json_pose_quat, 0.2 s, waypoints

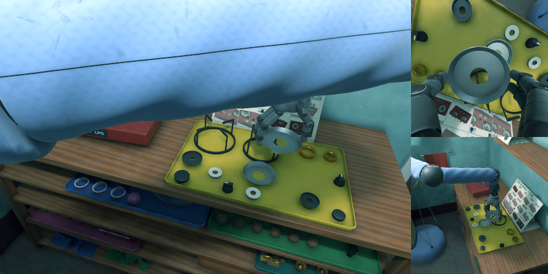R 769 -582 138, 0 1 -100, -43 90 1, 129, tips 0 -78 177, 15 74 178, -15 74 178. Base. Camera 13 -563 677, 75 23 -61, 33 -94 5
{"arm": {"position": [0.769, -0.582, 0.138], "rotation": [0.002, -0.221, 0.975, 0.007], "gripper": 0.129, "thumb": [0.000, -0.078, 0.177], "index": [0.015, 0.074, 0.178], "middle": [-0.015, 0.074, 0.178]}, "base": [0.000, 0.000, 0.000]}

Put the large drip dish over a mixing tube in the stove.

{"arm": {"position": [0.771, -0.522, 0.149], "rotation": [0.001, -0.218, 0.976, 0.007], "gripper": 0.114, "thumb": [0.000, -0.071, 0.178], "index": [0.015, 0.068, 0.179], "middle": [-0.015, 0.068, 0.179]}}
